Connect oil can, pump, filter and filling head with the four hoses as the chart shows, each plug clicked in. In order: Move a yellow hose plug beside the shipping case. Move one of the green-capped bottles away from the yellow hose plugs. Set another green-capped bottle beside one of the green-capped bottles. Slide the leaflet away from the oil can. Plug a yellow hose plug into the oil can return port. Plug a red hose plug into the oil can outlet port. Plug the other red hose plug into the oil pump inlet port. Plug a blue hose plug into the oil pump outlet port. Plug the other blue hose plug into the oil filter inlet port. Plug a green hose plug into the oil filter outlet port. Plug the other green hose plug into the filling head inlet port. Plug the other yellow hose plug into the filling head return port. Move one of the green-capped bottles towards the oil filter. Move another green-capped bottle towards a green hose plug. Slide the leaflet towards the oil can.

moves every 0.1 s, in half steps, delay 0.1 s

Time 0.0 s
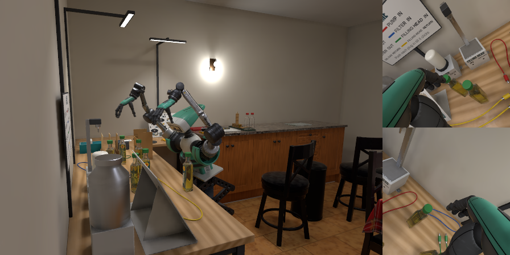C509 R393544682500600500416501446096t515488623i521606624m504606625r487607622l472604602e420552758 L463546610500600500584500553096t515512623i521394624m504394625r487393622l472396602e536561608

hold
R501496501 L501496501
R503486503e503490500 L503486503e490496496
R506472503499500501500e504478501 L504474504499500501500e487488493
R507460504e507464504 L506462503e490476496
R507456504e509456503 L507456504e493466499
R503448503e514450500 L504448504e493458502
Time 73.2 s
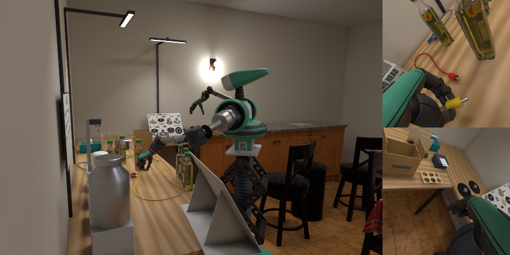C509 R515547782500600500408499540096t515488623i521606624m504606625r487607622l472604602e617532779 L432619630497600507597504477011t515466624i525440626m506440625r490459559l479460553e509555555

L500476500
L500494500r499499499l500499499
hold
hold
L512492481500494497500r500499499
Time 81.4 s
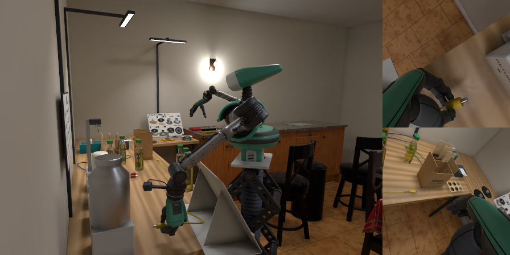C509 R516547722500600500409499541096t515488623i521606624m504606625r487607622l472604602e617532718 L480620462463571560467429562011t514467625i523441625m506441625r490457556l478458551e555520473

L490504493500498497500i499511496
L474508481503498494500
L461512471504496490500
L455512469505496489500
L457512470505496489500
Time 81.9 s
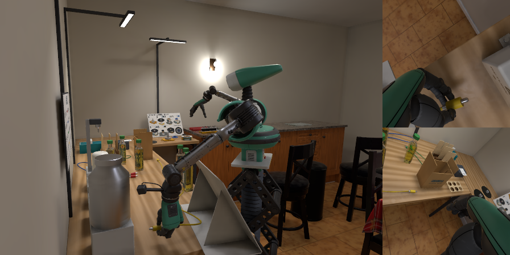C509 R516547722499600500409499541096t515488623i521606624m504606625r487607622l472604602e617532718 L474622458465571561462430560011t515467625i524441625m506441625r490457556l478458551e546525473

L460510473505496491500
L468506478
L476502485500498497500
L481500491
L483500495
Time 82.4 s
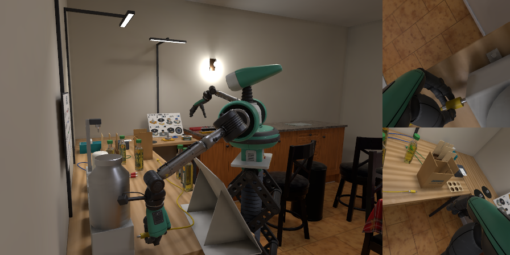C509 R516547722500600500409499541096t515488623i521606624m504606625r487607622l472604602e617532718 L466624453468571563457430557011t515467625i524441625m506441625r490457556l478458551e536532475

L486498495
L486498495
L489498497
Lt505484495
L493498499t505482494i497512495m500506498
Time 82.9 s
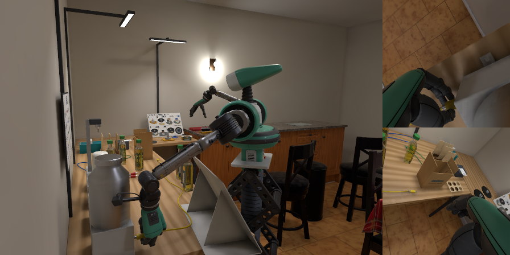C509 R516547722499600500409499541096t515488623i521606624m504606625r487607622l472604602e617532718 L463623452469572562456431557011t514467625i524441625m506440625r490457556l478458551e534534475

Lt505480494i497513495m500507498
Lt506479493i497514495m500507497
L497500500
L511498505
L529498513
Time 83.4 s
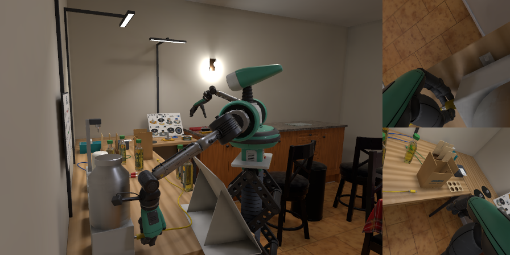C509 R516547722499600500409499541096t515488623i521606624m504606625r487607622l472604602e617532718 L463623452468571562456431557011t514467625i523441626m507441625r490457556l478458551e535533475

L543500519
L546498519t504482494i498513495m499505498
L531498513t504485496i498511496m499503499
L514498505
L501500501
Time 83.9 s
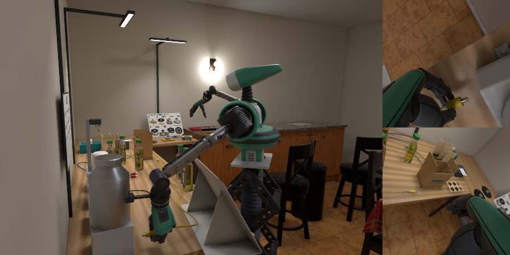C509 R516547722499600500409499541096t515488623i521606624m504606625r487607622l472604602e617532718 L472623456468571562457431557011t515467625i523441626m506441625r490457556l478458551e542528473

Lt504485495
hold
hold
L484502493499502504500
L467504485497504509500
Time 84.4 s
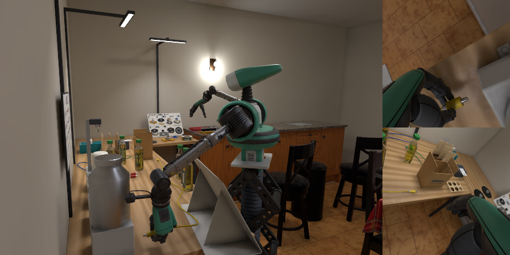C509 R516547722500600500409499541096t515488623i521606624m504606625r487607622l472604602e617532718 L472623456468571562457431557012t515467625i523441626m506441625r490457556l478458551e542528473

L463506484
L473502488497500503500
L480500492
L487498493
L487498496
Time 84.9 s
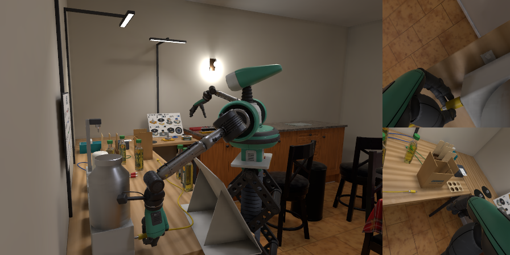C509 R516547722500600500409499541096t515488623i521606624m504606625r487607622l472604602e617532718 L464624452466571562460430559012t515467625i523441626m506441625r490457556l478458551e536532475

L487498496
hold
L491498497t504483494i499512495m500505498
Lt505482494i498513495m500506498
Lt505480493i498514494m500507497
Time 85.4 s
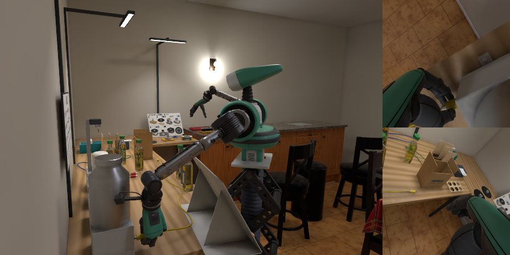C509 R516547722499600500409499541096t515488623i521606624m504606625r487607622l472604602e617532718 L463624452467571561460430559011t514467625i524441625m506441625r490457556l478458551e535533475

Li498514495
L502498504
L520496511
L537496516
L549496519t504486496i497510496m500503499
